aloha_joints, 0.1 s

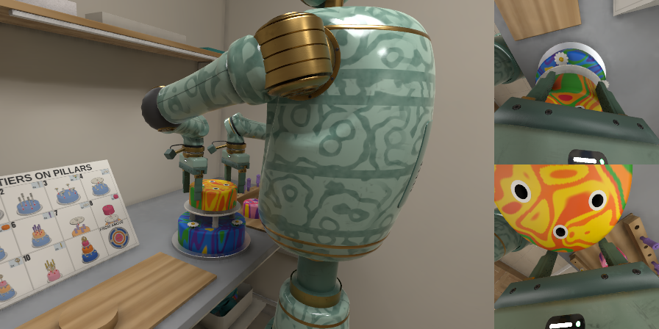R joints 35 45 -53 120 97 -125 44, 348 -216 988, 0 -1 -100, 85 -53 1, 78. L joints 75 -6 -97 65 104 -95 -18, 431 -80 984, 1 2 -100, 86 -52 0, 77. Torso joints 473. Base. Camera -108 699 1292, 40 -89 -21, -91 -42 6
[1.304, -0.111, -1.697, 1.140, 1.813, -1.655, -0.316, 0.70, 0.617, 0.787, -0.927, 2.094, 1.685, -2.176, 0.770, 0.71, 0.473, 0.000, 0.000, 0.000]

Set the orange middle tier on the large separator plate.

[1.291, -0.123, -1.697, 1.139, 1.801, -1.633, -0.314, 0.69, 0.607, 0.770, -0.924, 2.082, 1.664, -2.155, 0.751, 0.70, 0.473, 0.000, 0.000, 0.000]
